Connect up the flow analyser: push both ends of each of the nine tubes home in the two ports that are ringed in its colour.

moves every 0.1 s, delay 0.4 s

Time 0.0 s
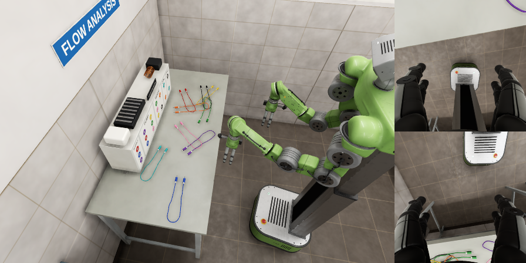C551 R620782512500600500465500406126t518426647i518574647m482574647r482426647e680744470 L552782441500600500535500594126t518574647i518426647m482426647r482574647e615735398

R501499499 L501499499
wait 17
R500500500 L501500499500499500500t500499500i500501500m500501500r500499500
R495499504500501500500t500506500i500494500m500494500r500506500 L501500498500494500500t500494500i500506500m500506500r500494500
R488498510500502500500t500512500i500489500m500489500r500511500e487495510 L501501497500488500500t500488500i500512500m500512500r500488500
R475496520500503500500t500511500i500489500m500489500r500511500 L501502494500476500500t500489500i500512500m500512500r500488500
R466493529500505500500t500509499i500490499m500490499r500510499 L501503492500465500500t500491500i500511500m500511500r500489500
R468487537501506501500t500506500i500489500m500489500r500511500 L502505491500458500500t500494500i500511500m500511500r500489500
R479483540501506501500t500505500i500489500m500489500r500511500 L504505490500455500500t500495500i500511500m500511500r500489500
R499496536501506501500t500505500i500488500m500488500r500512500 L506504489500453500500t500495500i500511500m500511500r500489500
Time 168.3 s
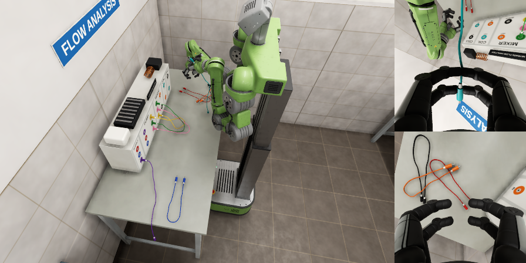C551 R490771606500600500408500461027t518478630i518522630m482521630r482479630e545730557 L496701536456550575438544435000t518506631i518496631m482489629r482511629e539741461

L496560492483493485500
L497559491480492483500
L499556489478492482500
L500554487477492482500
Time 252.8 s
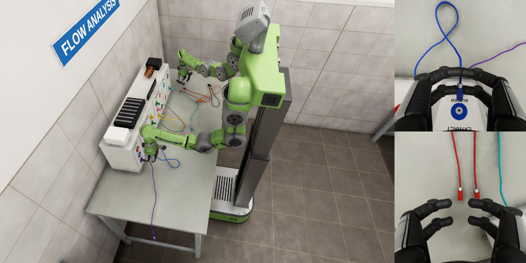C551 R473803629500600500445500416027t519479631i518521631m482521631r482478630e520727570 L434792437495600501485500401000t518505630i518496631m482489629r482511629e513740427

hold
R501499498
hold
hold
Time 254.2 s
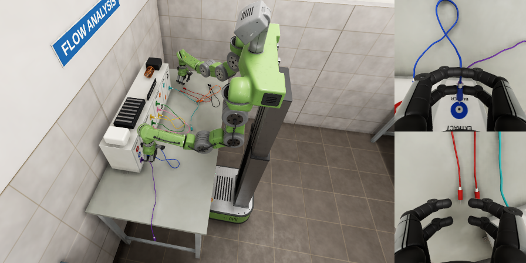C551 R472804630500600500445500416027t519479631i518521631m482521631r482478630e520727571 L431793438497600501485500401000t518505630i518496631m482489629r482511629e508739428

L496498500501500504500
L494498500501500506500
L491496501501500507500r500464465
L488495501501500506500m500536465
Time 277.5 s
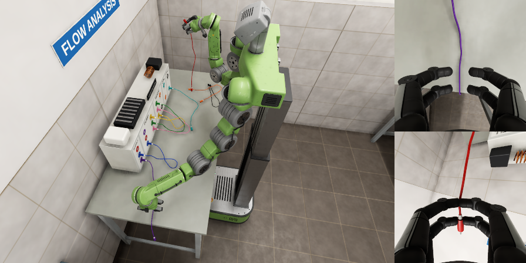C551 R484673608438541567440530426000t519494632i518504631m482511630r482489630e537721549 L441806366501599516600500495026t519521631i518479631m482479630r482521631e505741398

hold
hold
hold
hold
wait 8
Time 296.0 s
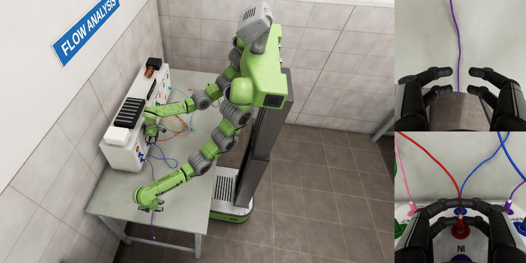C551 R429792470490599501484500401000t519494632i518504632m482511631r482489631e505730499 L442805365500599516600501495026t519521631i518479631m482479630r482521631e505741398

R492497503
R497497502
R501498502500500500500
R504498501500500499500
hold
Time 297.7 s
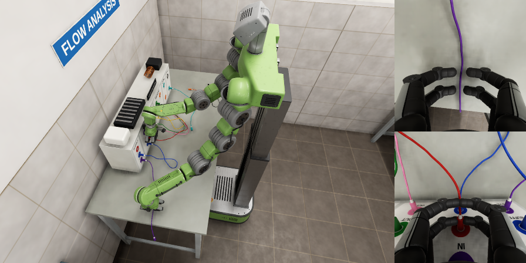C551 R429792471491600501484500401000t519494632i518504632m482511631r482489631e507731499 L440819371501599516600500495000t519510626i518494624m482493624r482506624e505744400

Lr500505503
hold
Lr500506503
Lr500506504
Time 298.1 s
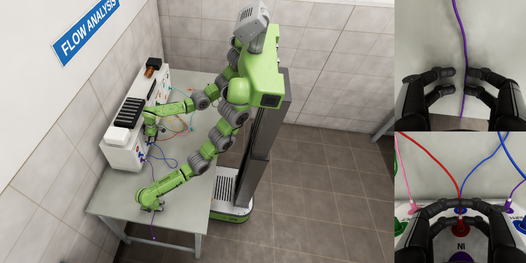C551 R429792471491600501484500401000t519494632i518504632m482511631r482489631e507731499 L440821371501599516600500495018t519518630i518483630m482483630r482515628e505744400

hold
Lr500506504
Lr500506504
hold
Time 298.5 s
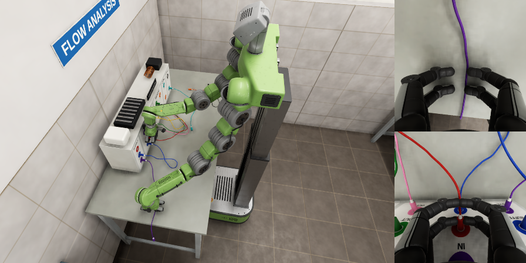C551 R429792471491600501484500401000t519494632i518504632m482511631r482489631e507731499 L440821371501599516600500495019t519518630i518483630m482483630r482516629e505744400

Lr500506504
L503499501t500505500i500495500m500494500r500513504
L503495501i500494500r500514504
L504493501r500514503
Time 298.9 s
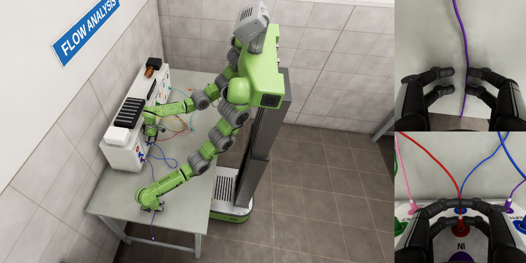C551 R429792471491600501484500401000t519494632i518504632m482511631r482489631e507731499 L440821371501599516600500495019t519518630i518483630m482483630r482516630e505744400

L504492501r500510502
L505494501r500500499
L506497501r500494498
L505501500r500492497
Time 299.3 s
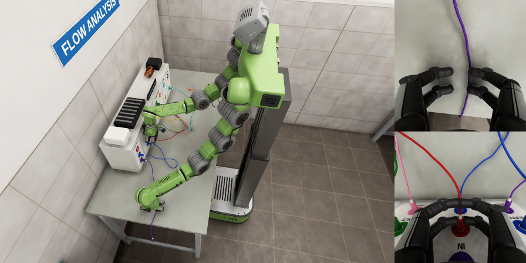C551 R429792471491600501484500401000t519494632i518504632m482511631r482489631e507731499 L440820371501599516600500495027t519522630i518478630m482478630r482525632e506745401

L504504500
L503506501r500497499
L503504501
L502502501
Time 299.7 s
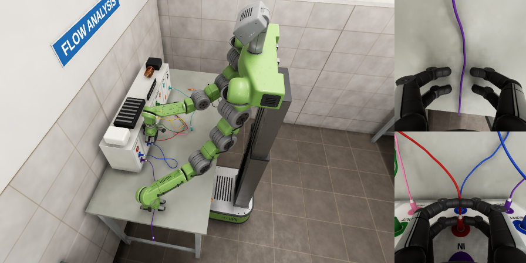C551 R429792471491600501484500401000t519494632i518504632m482511631r482489631e507731499 L442818371501599516600500495030t519523630i518477630m482477630r482527632e507745401

hold
hold
Lt500499500i500502500m500501500r500498500
Lt500496500i500505500m500504500r500496500
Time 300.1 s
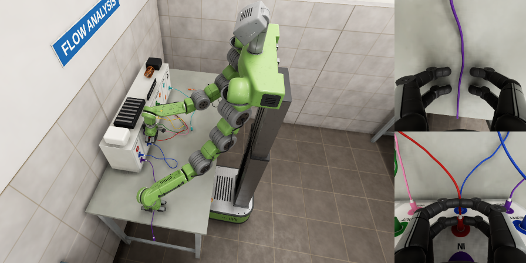C551 R429792471491600501484500401000t519494632i518504632m482511631r482489631e507731499 L443821371501599516600500495030t519523630i518477630m482477630r482523630e507745401

hold
Lt500496500i500505500m500504501r500496501
Lt500497500i500505500m500504501r500496501
Li500505500m500504501r500496501
Lt500497500i500505500m500505500r500495500
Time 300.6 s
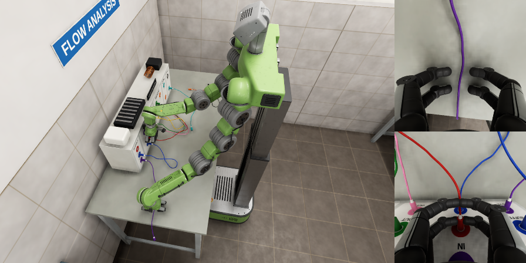C551 R429792471491600501484500401000t519494632i518504632m482511631r482489631e507731499 L442821371501599516600500495025t519521630i518480630m482479630r482521630e507745401

Lt500497500i500505500m500505500r500495500
Lt500496500i500505500m500505500r500495500
Lt500496500i500505500m500505500r500495500
Lt500496500i500505500m500505500r500495500
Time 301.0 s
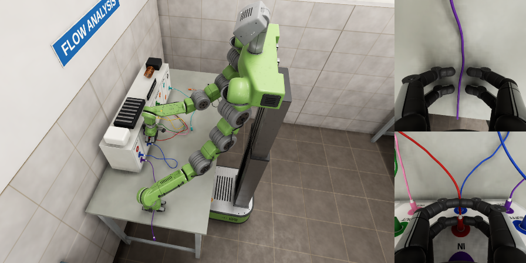C551 R429792471491600501484500401000t519494632i518504632m482511631r482489631e507731499 L442821371501599516600500495016t519517630i518485630m482484630r482516630e507745401

Lt500496500i500505500m500505500r500496500
Lt500496500i500505500m500504500r500496500
Lt500496500i500505500m500505500r500495500
Lt500495500i500505500m500505500
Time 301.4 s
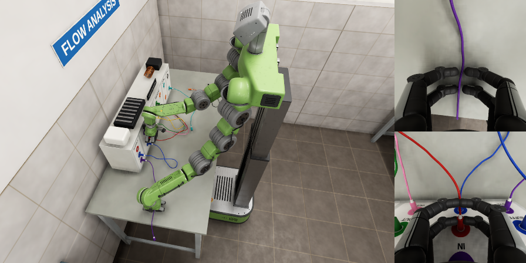C551 R429792471491600501484500401000t519494632i518504632m482511631r482489631e507731499 L442821371501599516600500495005t519512631i518491630m482490630r482510630e507745401

Lt500495500i500505500m500501500r500499500
Lt500494499
Lt500494498
Lt500493498
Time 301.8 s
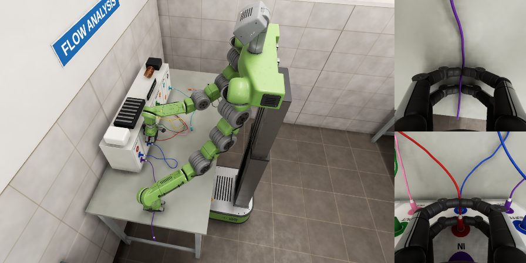C551 R429792471491600501484500401000t519494632i518504632m482511631r482489631e507731499 L442821371501599516600500495000t519508631i518495631m482492631r482508631e507745401

Lt500495496i500508494m500506497r500494497
Lt499492494i500514491m500511494r500489494
Lt499490491i500518487m500515491r500485491
Li500517489r500486492
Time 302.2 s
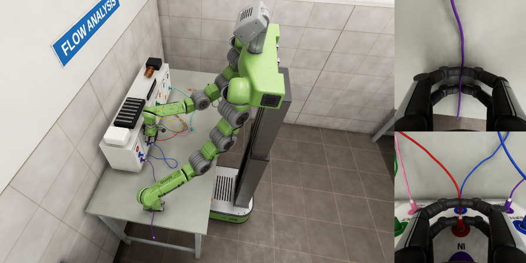C551 R429792471491600501484500401000t519494632i518504632m482511631r482489631e507731499 L442821371501599516600500495000t519506633i518495633m482492631r482509631e507745401

Lt500490493m500514492
hold
hold
Rt500528473 L502492503
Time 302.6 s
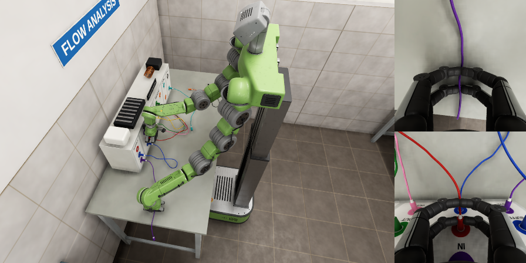C551 R429792471491600501484500401000t519494632i518504632m482511631r482489631e507731499 L442821371501599516600500495000t518505632i518495632m482493631r482508630e507745401

R502498501500500501500t500523478i500468466m500467469r500533470 L502484505
Rt499505490i500488487m500485488r500515488 L502475508
R503497501t499489497i500511497m500506498r500495498 L504470512500499500500
R505492500t499485500i500517499m500511500r500490500 L504467515
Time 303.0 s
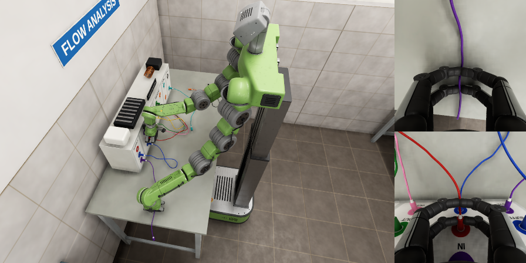C551 R429792471491600501484500401000t519494632i518504632m482511631r482489631e507731499 L443820371501599516600500495000t518505631i518495632m482493631r482508630e508745401

R509486500t500486500i500519501m500512500r500488500 L503468518
R520477499500500501500t500493500i500511501m500508501r500492501 L503471521
R531471500500500500500t500499500i500504501m500502501r500497501 L503474524
R538470515499500494500m500499500 L504479528
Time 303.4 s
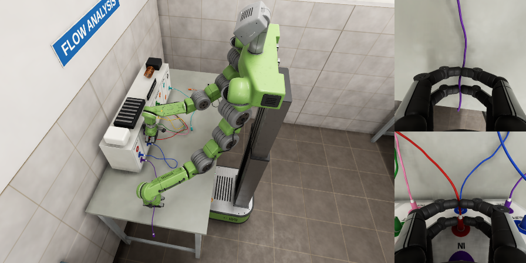C551 R430791470490600501484500401010t518485630i518511629m482515629r482486629e508731499 L443809375500599516600501496000t518505631i518495632m482493631r482508630e511746404

R538473533498500489500i500499500r500501500 L505484531500499500500
R531477548498500491500i500499500 L505493534t500492494i500515490m500512493r500488493
R525482555 L504500535t500494496i500511493m500508496r500492496
R522487558 L504508534t500495497i500510495m500507497r500493497
